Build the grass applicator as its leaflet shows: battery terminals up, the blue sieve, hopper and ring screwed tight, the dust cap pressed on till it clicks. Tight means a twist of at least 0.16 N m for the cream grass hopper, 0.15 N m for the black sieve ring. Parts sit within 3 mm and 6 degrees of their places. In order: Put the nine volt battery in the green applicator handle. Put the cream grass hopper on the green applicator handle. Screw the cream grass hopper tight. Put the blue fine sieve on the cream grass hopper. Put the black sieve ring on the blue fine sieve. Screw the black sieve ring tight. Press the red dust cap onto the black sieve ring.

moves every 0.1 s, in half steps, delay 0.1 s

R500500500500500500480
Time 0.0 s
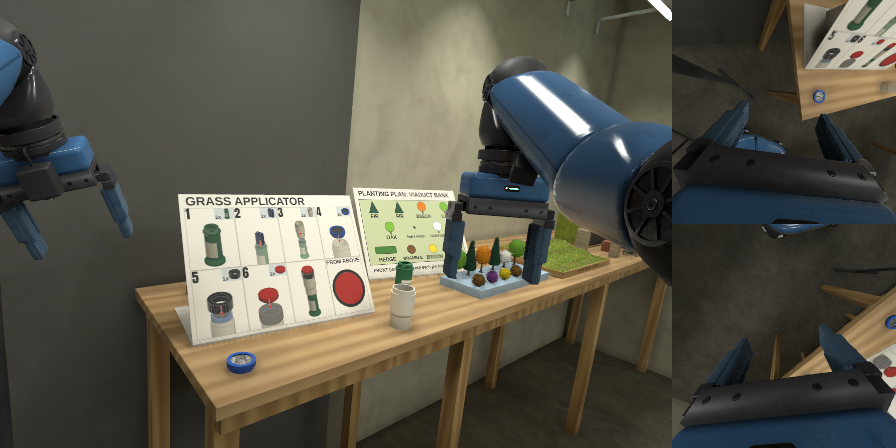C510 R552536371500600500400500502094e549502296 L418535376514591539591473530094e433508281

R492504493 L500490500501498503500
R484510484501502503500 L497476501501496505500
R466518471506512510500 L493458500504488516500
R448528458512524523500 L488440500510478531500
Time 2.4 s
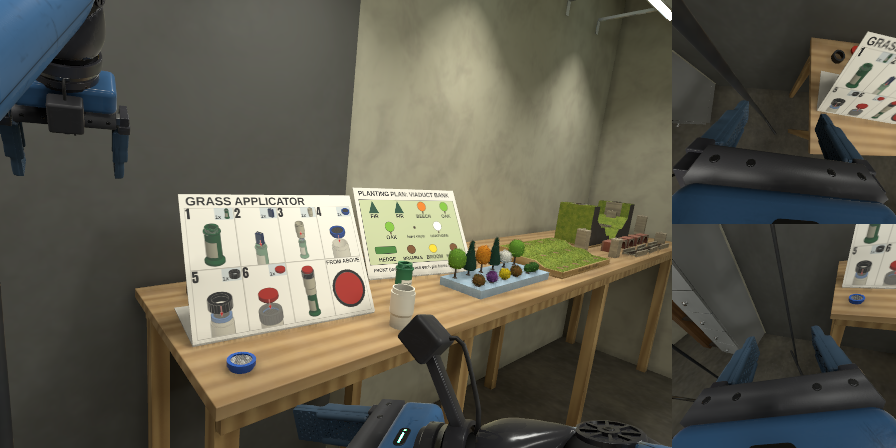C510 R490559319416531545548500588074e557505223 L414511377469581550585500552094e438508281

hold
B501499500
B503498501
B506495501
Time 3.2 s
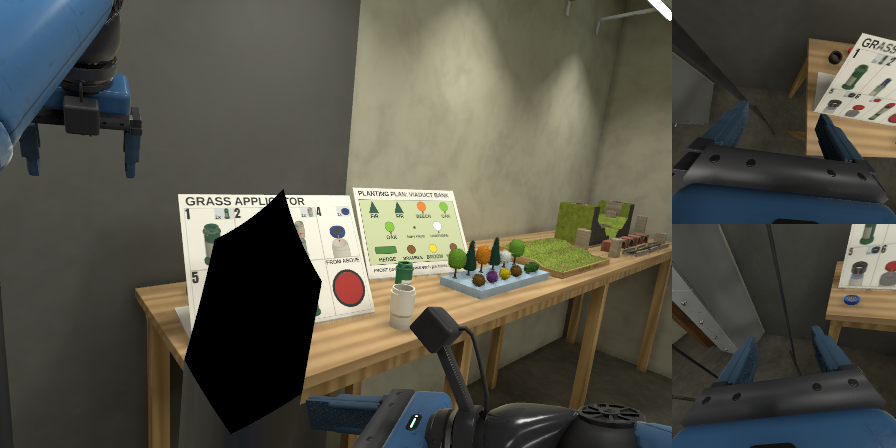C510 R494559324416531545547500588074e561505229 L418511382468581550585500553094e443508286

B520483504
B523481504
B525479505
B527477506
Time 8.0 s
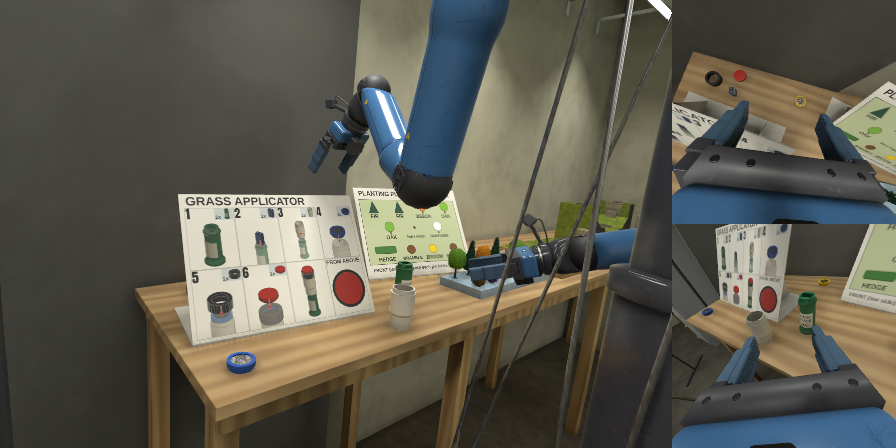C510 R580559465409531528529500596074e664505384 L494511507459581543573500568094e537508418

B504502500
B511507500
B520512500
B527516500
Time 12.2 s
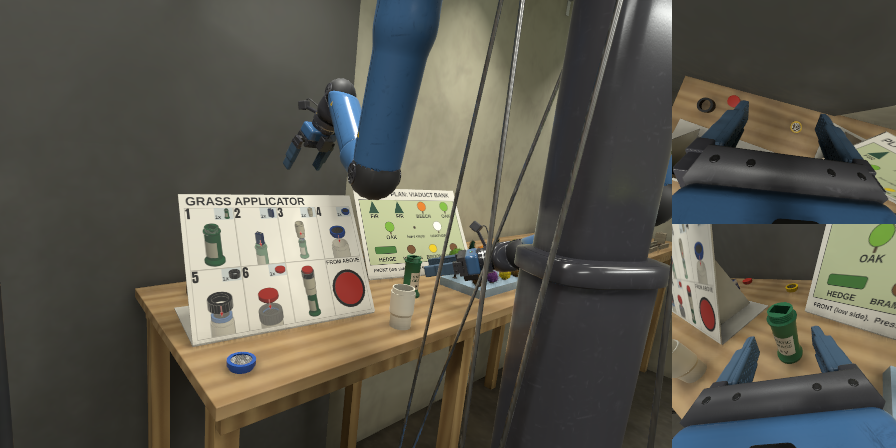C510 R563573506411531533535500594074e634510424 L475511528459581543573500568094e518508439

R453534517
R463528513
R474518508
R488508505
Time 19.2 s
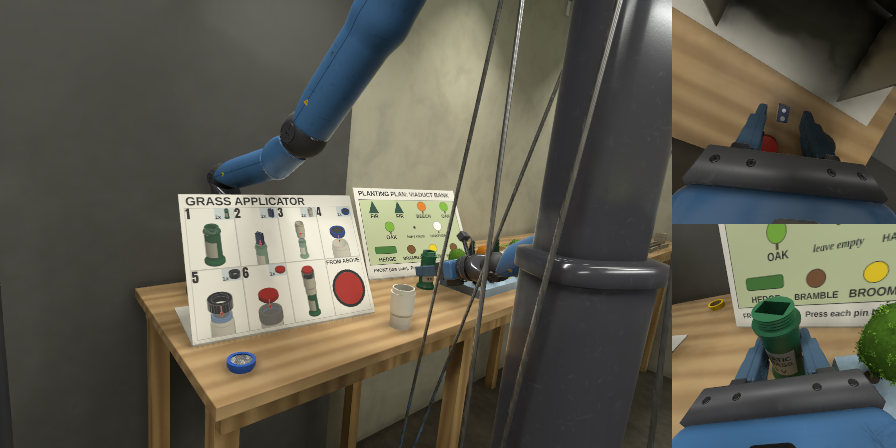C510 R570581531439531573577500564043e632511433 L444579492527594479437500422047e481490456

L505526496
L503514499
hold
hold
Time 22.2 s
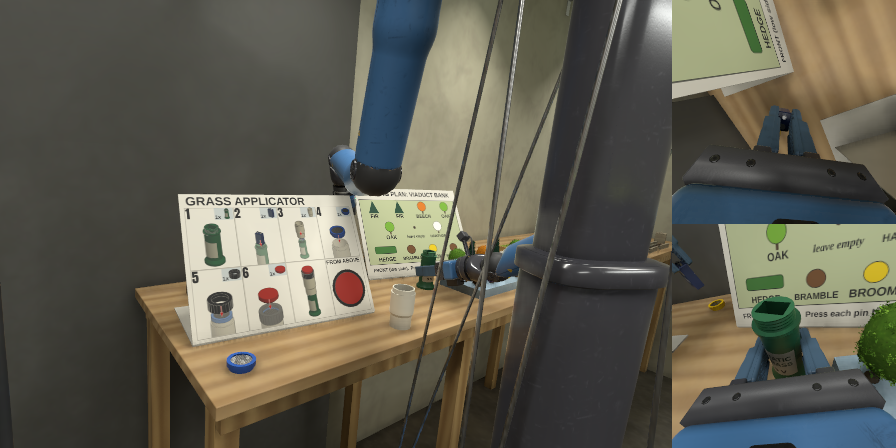C510 R570581531439530573577500564043e632511433 L521559532521596517500517401016e521507443

L620476484483474481500
L619476478481478480500
L611474479486482485500
L599476481489488491500
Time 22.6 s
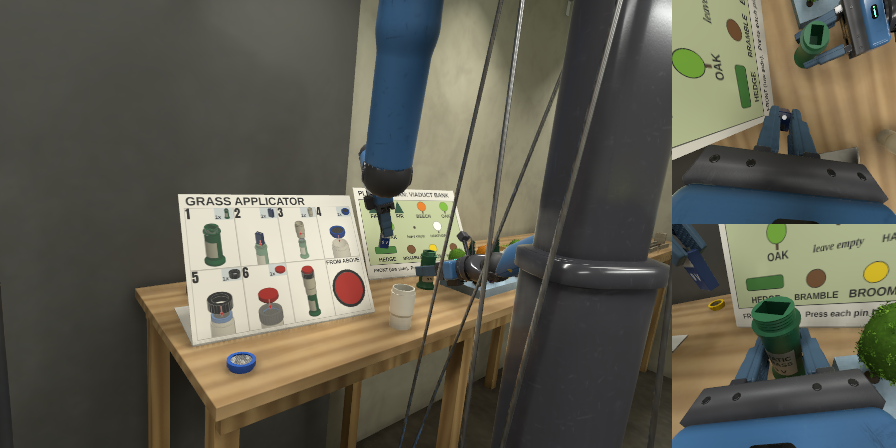C510 R570581531439530573577500564043e632511433 L550553528531595510521503402016e526507443

L575482486494494494500
L549488491498498496500
L524494495
L508498498
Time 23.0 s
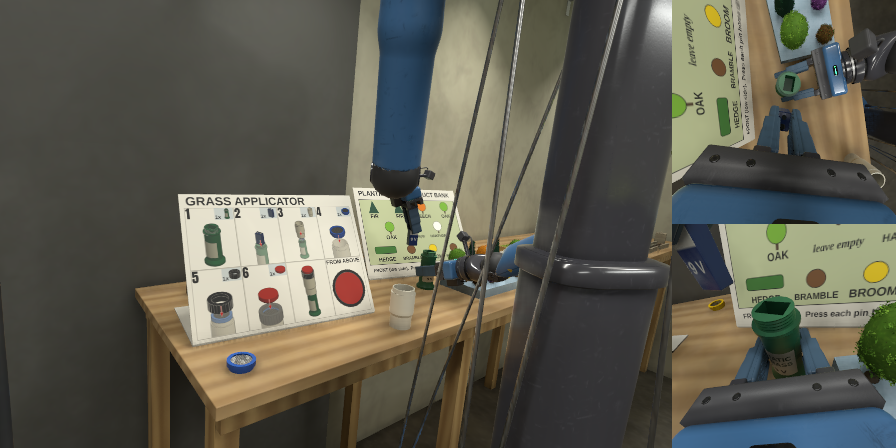C510 R570581531439530573577500564043e632511433 L561551525533594508524500403016e529507443

hold
hold
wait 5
L512500503
L528502507
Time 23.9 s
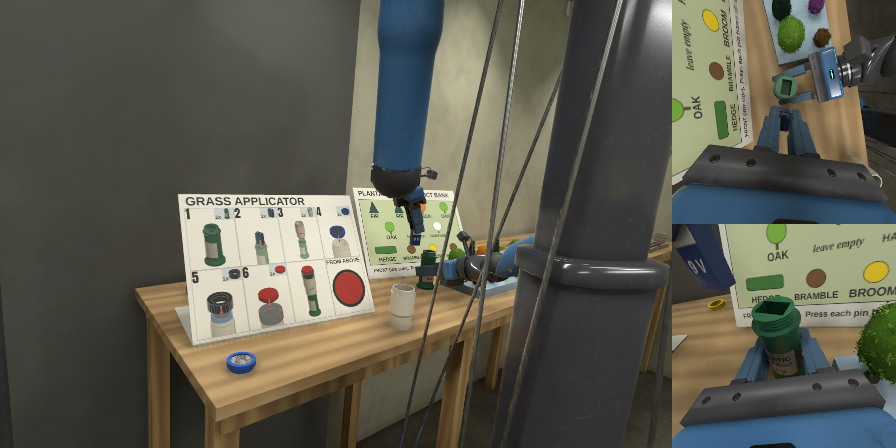C510 R570581531439530573577500564043e632511433 L562551525533594508524500403016e529507443

L542504511
L550506513
L542510511
L527516506
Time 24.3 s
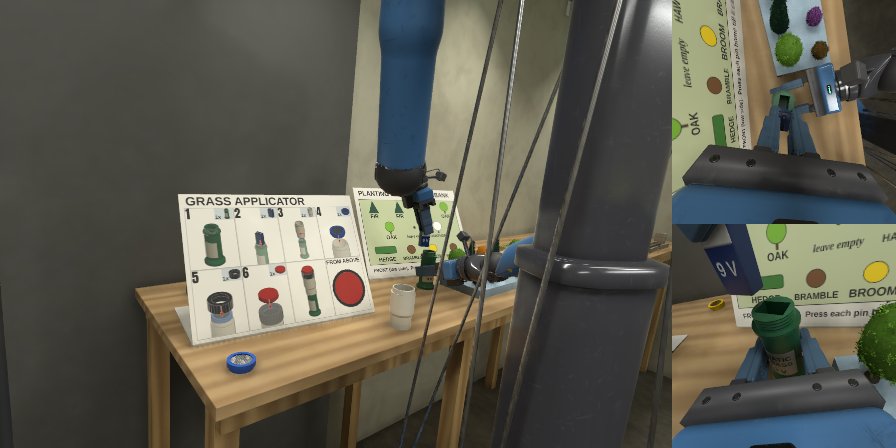C510 R570581531439530573577500564043e632511433 L571552527533594508523500403016e532506446

L512516503
L502514501
L500512500
L500512500
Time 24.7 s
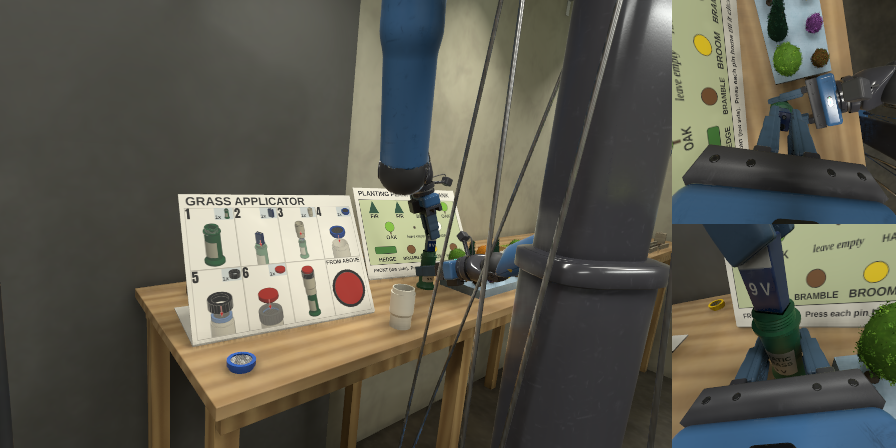C510 R570581531439530573577500564043e632511433 L574556528533594508524500403016e533506447

L500508500
hold
hold
L500508500
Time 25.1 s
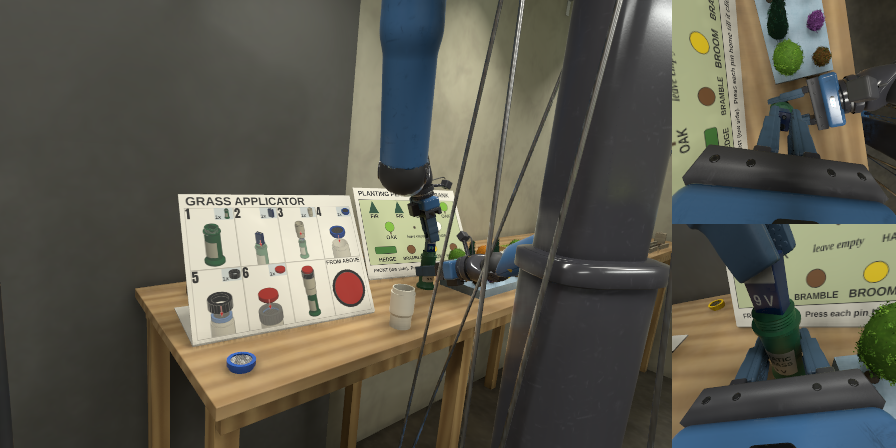C510 R570581531439530573577500564043e632511433 L574557528533594508524500403016e533506447

L500518500
L501524498
L500524500
L500518500
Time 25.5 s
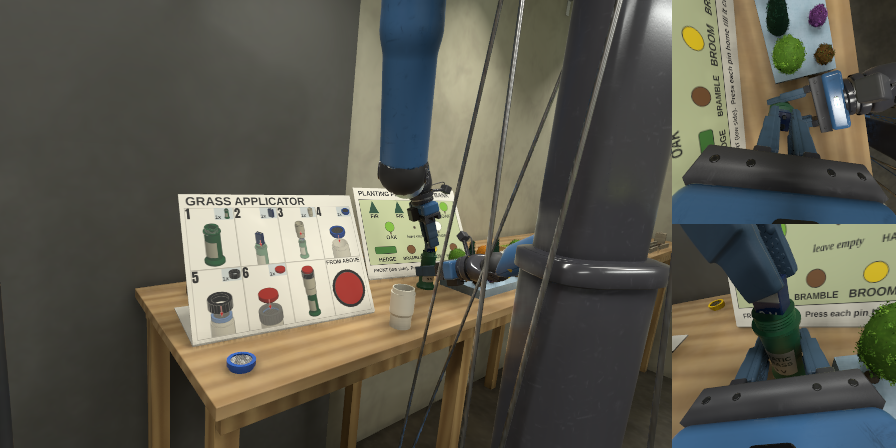C510 R570581531439530573577500564043e632511433 L574562528533594508524500403016e533506446

L500512500500500500518
hold
hold
hold
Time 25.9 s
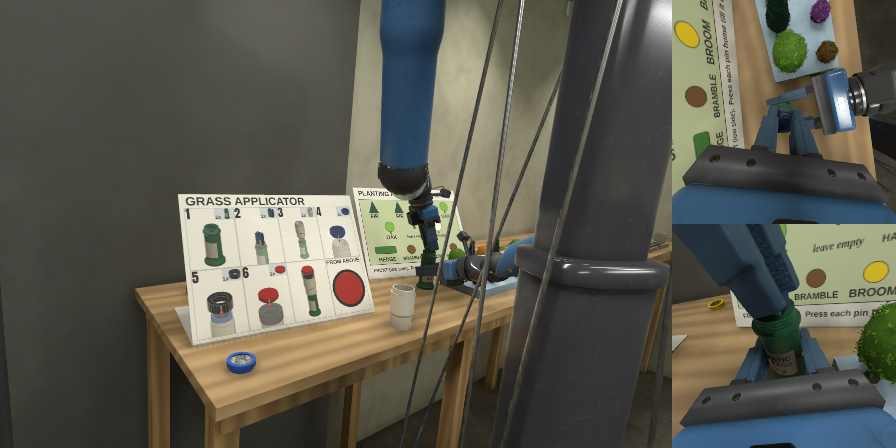C510 R570581531439530573577500564043e632511433 L574564528533594508524500403034e533506447

hold
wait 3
L494484494
L488466484500500500540
L477458459501500503540
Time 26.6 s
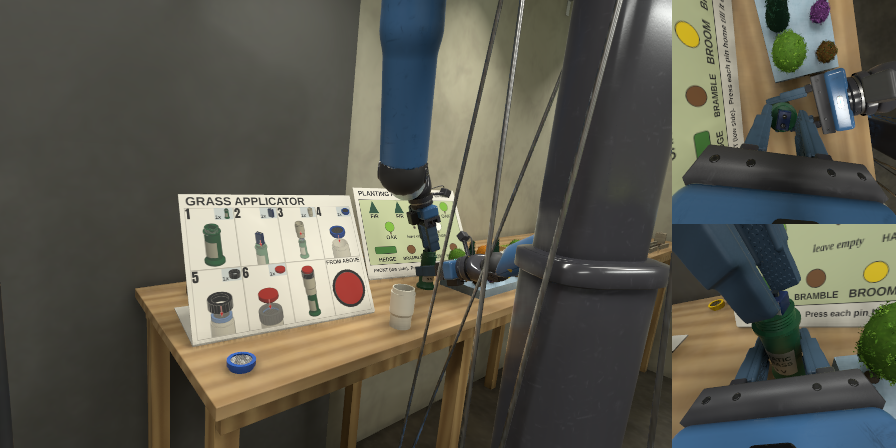C510 R570581531439530573577500564043e632511433 L573561527533594508524500403034e532506445

L463460432501500505540
L453472409504502509540
L451488393504506514540
L452500387501508519527
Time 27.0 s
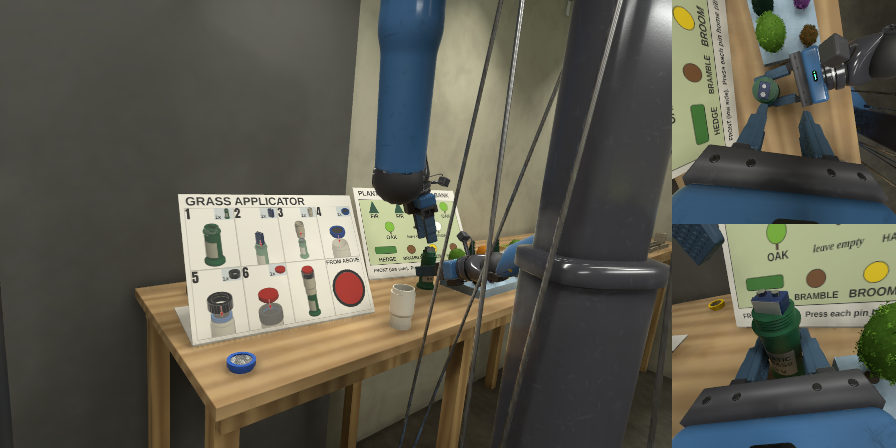C510 R570581531439530573577500564043e632511433 L565554511528595510522504403060e527511426

L455504386498506520500
L456502385495506520500
L454498384494508522500
L452498383492508523500
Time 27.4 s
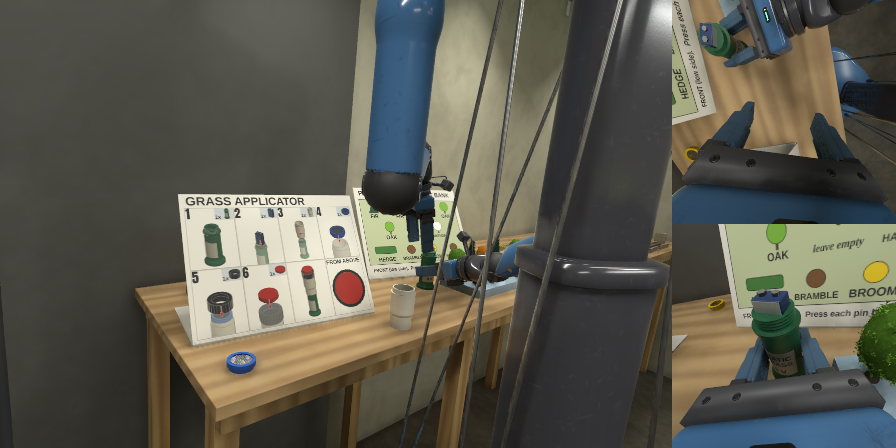C510 R570581531439530574577500564043e632511433 L554554486514599508517505402080e520510404

L451502384488508521500
L456516396490506517500
L463530412494502510500
L477538443
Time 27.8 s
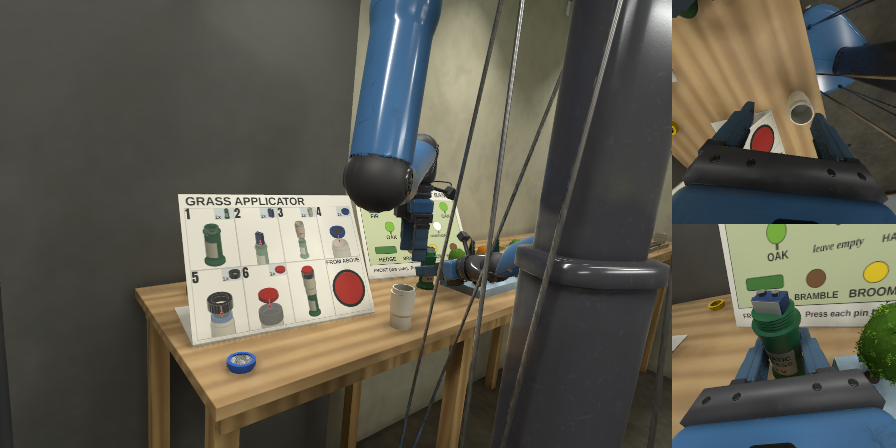C510 R570581531439530573577500564043e632511433 L544556462501600502512501401080e511505386

L490536473
L498524492
hold
hold
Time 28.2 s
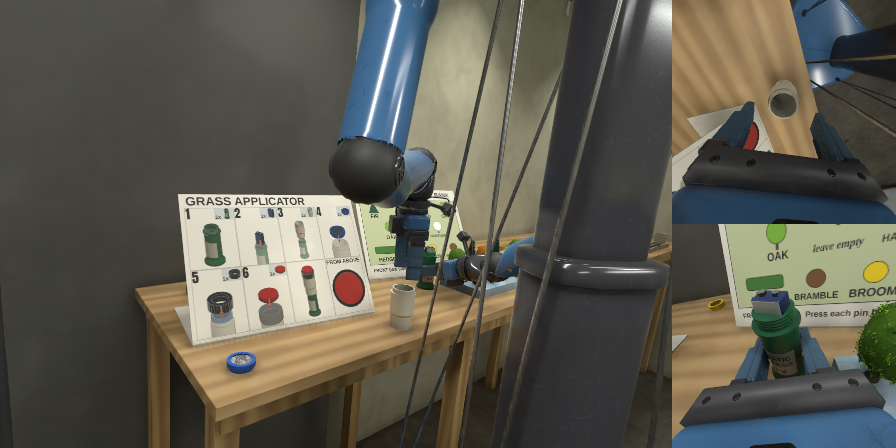C510 R570581531439530574577500564043e632511433 L542562457500600501512501401080e510504383

hold
hold
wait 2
L499510502
L497524501
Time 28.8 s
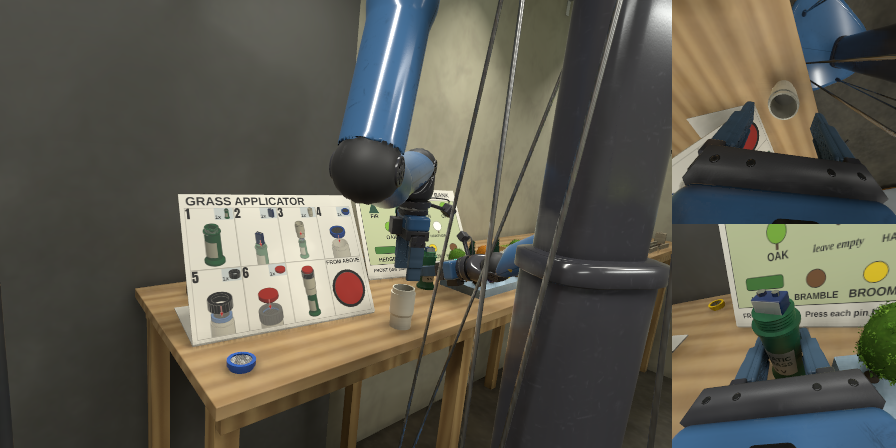C510 R570581531439530573577500564043e632511433 L542563457500600501512501401080e510504383

L498538499497502501500
L500546500
L499550502
L500548500
